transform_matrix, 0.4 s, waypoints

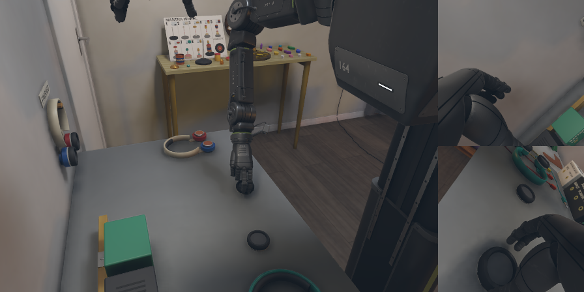R 251 -243 28, 0 0 -100, 23 97 0, 60, tips 13 3 105, 20 76 105, 5 76 105, -9 34 55, -18 33 50. L 474 -29 528, 0 0 -100, -100 0 0, 81, tips 13 10 103, 18 -89 104, 3 -90 105, -11 -90 102, -24 -88 86. Base. Camera 495 452 587, -20 -84 -51, -97 23 0
right matrix: -0.973 0.230 -0.003 0.251 0.230 0.973 0.004 -0.243 0.003 0.004 -1.000 0.028; gripper: 0.060; thumb: 0.013 0.003 0.105; index: 0.020 0.076 0.105; middle: 0.005 0.076 0.105; ring: -0.009 0.034 0.055; little: -0.018 0.033 0.050
left matrix: 0.001 -1.000 -0.002 0.474 -1.000 -0.001 0.001 -0.029 -0.001 0.002 -1.000 0.528; gripper: 0.081; thumb: 0.013 0.010 0.103; index: 0.018 -0.089 0.104; middle: 0.003 -0.090 0.105; ring: -0.011 -0.090 0.102; little: -0.024 -0.088 0.086
base: 0.000 0.000 0.000

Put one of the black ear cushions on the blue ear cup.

right matrix: -0.973 0.230 -0.001 0.251 0.230 0.973 0.002 -0.243 0.002 0.002 -1.000 0.014; gripper: 0.059; thumb: 0.013 0.003 0.104; middle: 0.005 0.075 0.105
left matrix: 0.001 -1.000 -0.001 0.473 -1.000 -0.001 0.000 -0.029 0.000 0.001 -1.000 0.528
